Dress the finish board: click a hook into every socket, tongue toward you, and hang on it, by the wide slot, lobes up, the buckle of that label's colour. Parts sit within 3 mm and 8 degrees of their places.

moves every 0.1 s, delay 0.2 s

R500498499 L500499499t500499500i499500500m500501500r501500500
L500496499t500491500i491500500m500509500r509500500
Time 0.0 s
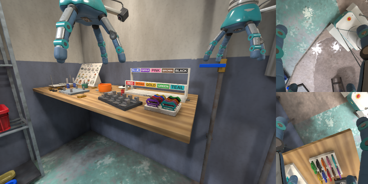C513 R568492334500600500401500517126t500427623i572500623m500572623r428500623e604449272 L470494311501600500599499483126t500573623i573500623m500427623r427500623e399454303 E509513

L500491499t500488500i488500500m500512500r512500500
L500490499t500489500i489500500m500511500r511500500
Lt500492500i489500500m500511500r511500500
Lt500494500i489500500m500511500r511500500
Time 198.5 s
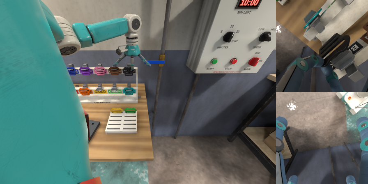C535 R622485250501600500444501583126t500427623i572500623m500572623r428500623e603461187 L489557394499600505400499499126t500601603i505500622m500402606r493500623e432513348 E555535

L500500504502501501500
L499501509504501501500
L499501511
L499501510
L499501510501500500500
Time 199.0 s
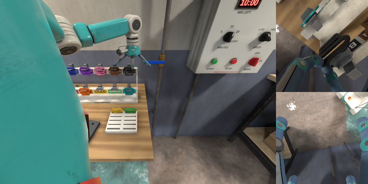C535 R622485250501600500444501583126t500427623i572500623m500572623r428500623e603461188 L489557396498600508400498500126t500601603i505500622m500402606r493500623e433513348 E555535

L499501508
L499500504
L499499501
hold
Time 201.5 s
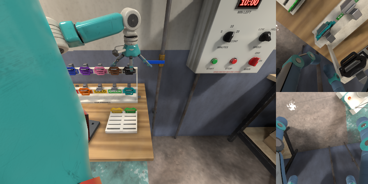C535 R622484250501600499444501583126t500427623i572500623m500572623r428500623e603461188 L488554378499599513400499500126t500601603i512500623m500402606r488500623e422513345 E555535

L481542475503500500500
L482542477
L482542478502500499500
L484541480
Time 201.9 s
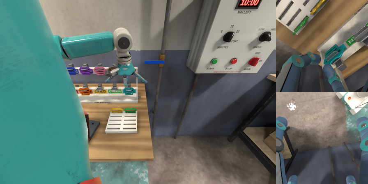C535 R622484250501600500444501583126t500427623i572500623m500572623r428500623e603461188 L481571365499599517400499500126t500601603i512500623m500402606r488500623e412520335 E555535

L486536483501500500500
L490527488
L495517493
L497508497
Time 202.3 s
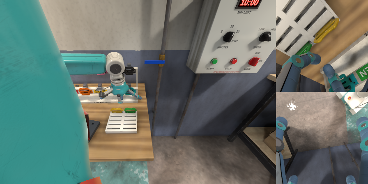C535 R622484250501600500444501583126t500427623i572500623m500572623r428500623e603461188 L474589356500598519400500499126t500601603i512500623m500402606r488500623e405525326 E555535

hold
hold
hold
L501505500
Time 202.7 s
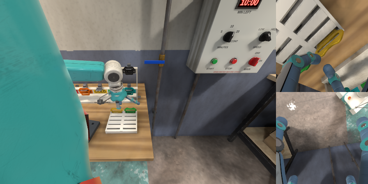C535 R622484250501600500444501583126t500427623i572500623m500572623r428500623e603461188 L473594355500598519400500499126t500601603i512500623m500402606r488500623e405527323 E555535

L501511499
L500512499
L500509499
L499505499
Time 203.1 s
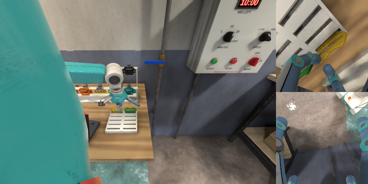C535 R622484250501600500444501583126t500427623i572500623m500572623r428500623e603461188 L473597354500598519400500499126t500601603i512500623m500402606r488500623e405528323 E555535

L499501500500501500500
L499499500
hold
Li492500498r508500498
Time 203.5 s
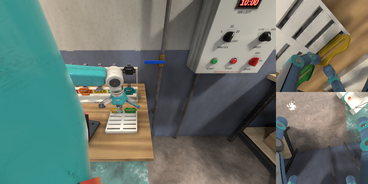C535 R622484250501600500444501583126t500427623i572500623m500572623r428500623e603461188 L473600354500598519400500500126t500601603i512500623m500402606r488500623e406529322 E555535

hold
hold
Li494500498r506500498
Li491500497r510500497
Li488500495r513500494
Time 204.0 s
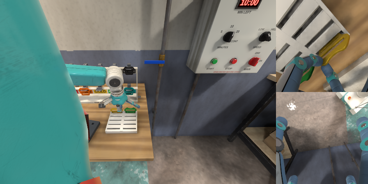C535 R622484250501600500444501583126t500427623i572500623m500572623r428500623e603461188 L473599354500598519400500500126t500601603i507500622m500402606r492500622e406528322 E555535

Li486500493r515500492
Li485500491r517500489
Li484500490
hold
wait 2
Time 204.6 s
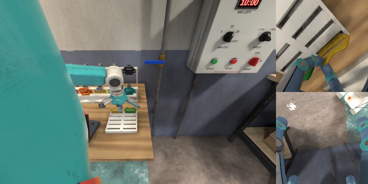C535 R622484250501600500444501583126t500427623i572500623m500572623r428500623e603461188 L473599354500598519400500500126t500601603i506500623m500402606r494500623e406528322 E555535

L500491500
L500482500
L500471500
L499462500
L495462501
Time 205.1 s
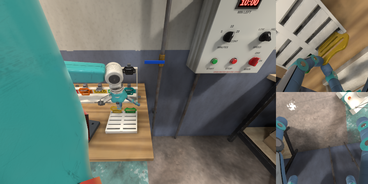C535 R622484250501600500444501583126t500427623i572500623m500572623r428500623e603461188 L473594354500598519400500500126t500601603i506500623m500402606r494500623e405527323 E555535

L489468504499499500500e489486504
L478481509496499500500e483484500
L466493514494500500500e478481497
L457500518493500501500
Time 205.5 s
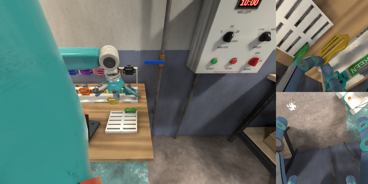C535 R622484250501600500444501583126t500427623i572500623m500572623r428500623e603461188 L470580356500598518400500500126t500601603i506500623m500402606r494500623e401521326 E555535

L455503521493500501500
L460504526495500501500
L469504529497500501500
L480503525
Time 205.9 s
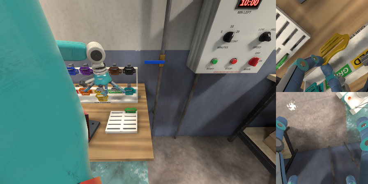C535 R622484250501600500444501583126t500427623i572500623m500572623r428500623e603461188 L452581364499600507400499500126t500601603i506500623m500402606r494500623e392512325 E555535

L490501518
L496500508
hold
L499499499
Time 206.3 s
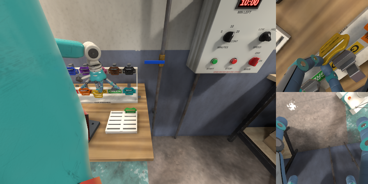C535 R622484250501600500444501583126t500427623i572500623m500572623r428500623e603461187 L445582374498600505400499500126t500601603i506500623m500402606r494500623e391509327 E555535

hold
L499499501
L500499505
L500499510
L500500512
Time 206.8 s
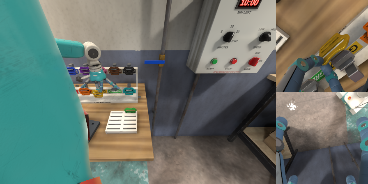C535 R622484250501600500444501583126t500427623i572500623m500572623r428500623e603461188 L444582374498600506400498500126t500601603i506500623m500402606r494500623e391509327 E555535

L499500512
L499501510
L499501508
L499501505
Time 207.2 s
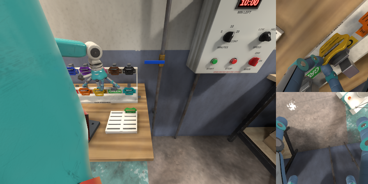C535 R622484250501600500444501583126t500427623i572500623m500572623r428500623e603461187 L445583379498600505400498500126t500601603i506500623m500402606r494500623e393509329 E555535

hold
hold
hold
Li509500500r491500500
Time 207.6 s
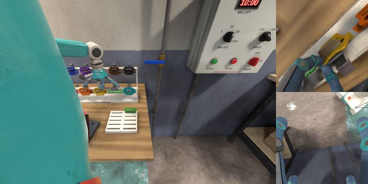C535 R622484250501600500444501583126t500427623i572500623m500572623r428500623e603461188 L444584382498600506400498500126t500601603i506500623m500402606r494500623e395510330 E555535

hold
Li510500500r490500500
Li505500501r495500501
Li500500501r500500501
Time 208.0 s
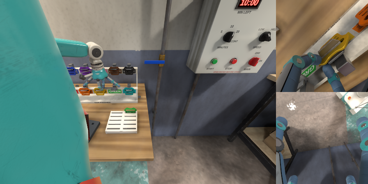C535 R622484250501600500444501583126t500427623i572500623m500572623r428500623e603461188 L445584382498600506400498500126t500601603i512500623m500402606r488500623e395510330 E555535

Li497500500r503500500
hold
hold
hold
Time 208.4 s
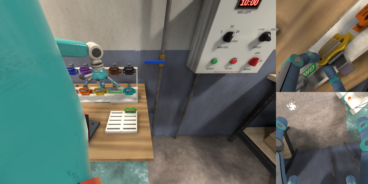C535 R622484250501600500444501583126t500427623i572500623m500572623r428500623e603461188 L444584382498600506400498500126t500601603i513500623m500402606r486500623e395510330 E555535

L500490499r501500500
L500482497
L500482489
L501487479501500500500
L508493473
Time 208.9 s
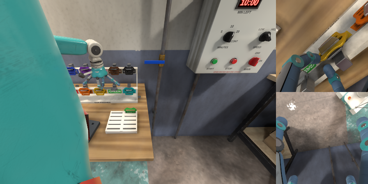C535 R622484250501600500444501583126t500427623i572500623m500572623r428500623e603461187 L445581381498600506400498500126t500601603i512500623m500402606r488500623e394508330 E555535

L519499471502500500500
L533505475503500499500e511519498
L545509479504500499500
L550511482504500499500
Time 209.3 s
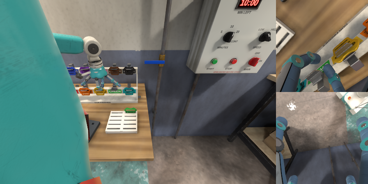C535 R622484250501600500444501583126t500427623i572500623m500572623r428500623e603461188 L449577371498600508400498500126t500601603i512500623m500402606r488500623e390507328 E555535

L551511483505500499500
L551512483505500499500
L550513483504500499500
L544517485
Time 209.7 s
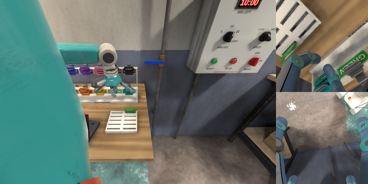C535 R622484250501600500444501583126t500427623i572500623m500572623r428500623e603461188 L466581363499599513400499499126t500601603i512500623m500402606r488500623e402519329 E555535

L536520488501500500500
L523519492501500500500
L512515495
L504508497
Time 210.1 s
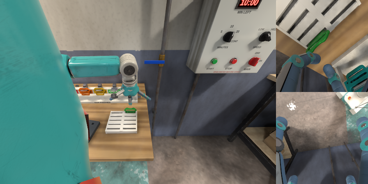C535 R622484250501600500444501583126t500427623i572500623m500572623r428500623e603461188 L489590356499598519400499499126t500601603i512500623m500402606r488500623e418530329 E555535

hold
hold
hold
L499505499
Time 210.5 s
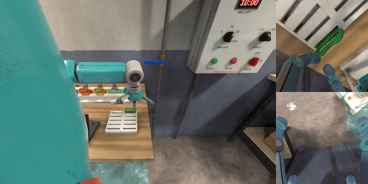C535 R622484250501600500444501583126t500427623i572500623m500572623r428500623e603461188 L492594355500598519400500499126t500601603i512500623m500402606r488500623e422532328 E555535

L499511499500501500500
L499512499
L499509499
L499505499
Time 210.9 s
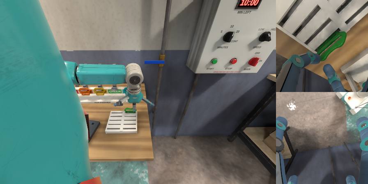C535 R622484250501600500444501583126t500427623i572500623m500572623r428500623e603461188 L492597355500598519400500500126t500601603i512500623m500402606r488500623e422533328 E555535

hold
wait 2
Li492500498r508500498
hold
Li493500498
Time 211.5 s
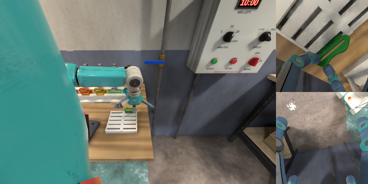C535 R622484250501600500444501583126t500427623i572500623m500572623r428500623e603461188 L492600354500598519400500500126t500601603i512500623m500402606r488500623e423534327 E555535

Li494500498r506500498
Li491500497r509500496
L500499500i488500495r512500494
Li486500493r514500492
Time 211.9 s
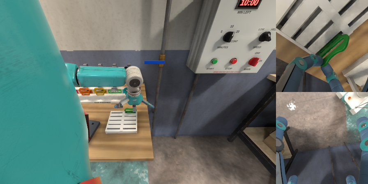C535 R622484250501600500444501583126t500427623i572500623m500572623r428500623e603461188 L492600354500598519400500500126t500601603i507500623m500402606r493500623e423533327 E555535

Li484500490r516500490
Li484500489r518500488
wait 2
L499491500
L500482500
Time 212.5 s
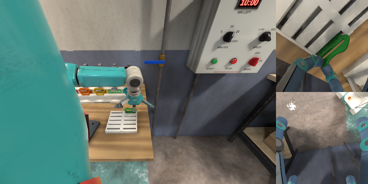C535 R622484250501600500444501583126t500427623i572500623m500572623r428500623e603461188 L492600354500598519400500500126t500601603i505500623m500402606r493500623e423534327 E555535

L500471500
L499464500
L496463501
L492466503498500500500
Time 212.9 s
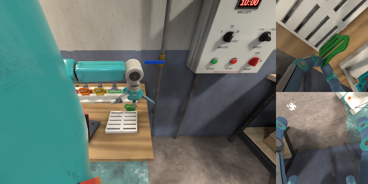C535 R622484250501600500444501583126t500427623i572500623m500572623r428500623e603461188 L492591355500598519400500500126t500601603i506500623m500402606r494500623e422532329 E555535

L481478508496500500500
L471491513495499500500e477488500
L462499519493499500500e474487498
L458503523492500501500e475484499
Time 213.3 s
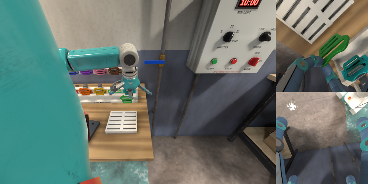C535 R622484250501600500444501583126t500427623i572500623m500572623r428500623e603461188 L486579357500599515400500500126t500601603i506500623m500402606r494500623e417526332 E555535

L463504528495500501500
L472504529497500501500
L482503524
L491501516
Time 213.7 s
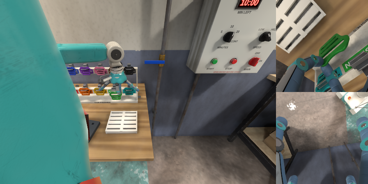C535 R622484250501600500444501583126t500427623i572500623m500572623r428500623e603461188 L471581368499600506400499500126t500601603i506500623m500402606r494500623e407520332 E555535

L496500508
hold
hold
hold
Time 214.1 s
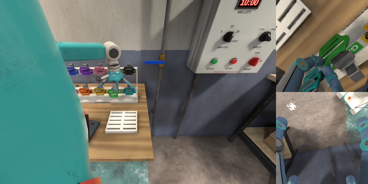C535 R622484250501600500444501583126t500427623i572500623m500572623r428500623e603461188 L467582374498600505400498500126t500601603i506500623m500402606r494500623e406518333 E555535

L499499505501500500500
L499500511502500500500
L499500513
L500500512
L500501510
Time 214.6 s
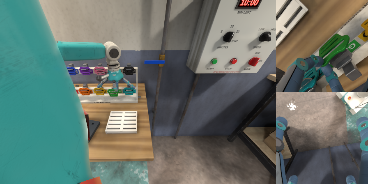C535 R622484250501600500444501583126t500427623i572500623m500572623r428500623e603461188 L467582377498600507400498500126t500601603i506500623m500402606r494500623e407518334 E555535

L499502508
hold
hold
hold
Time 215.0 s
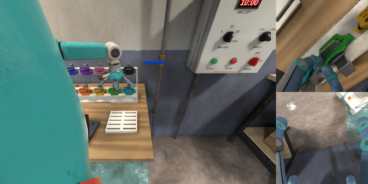C535 R622484250501600500444501583126t500427623i572500623m500572623r428500623e603461188 L467583381498600507400498500126t500601603i506500623m500402606r494500623e409517336 E555535

hold
Li506500500r494500500
Li509500500r491500500
Li509500500r491500500
Lr493500501
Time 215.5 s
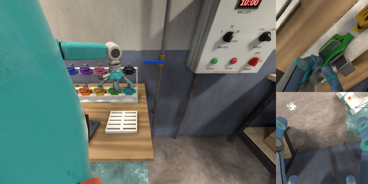C535 R622484250501600500444501583126t500427623i572500623m500572623r428500623e603461188 L467583381498600507400498500126t500601603i507500623m500402606r493500622e409518336 E555535

Li501500501r499500501
Li498500501r502500501
Lr503500500
Lr503500500
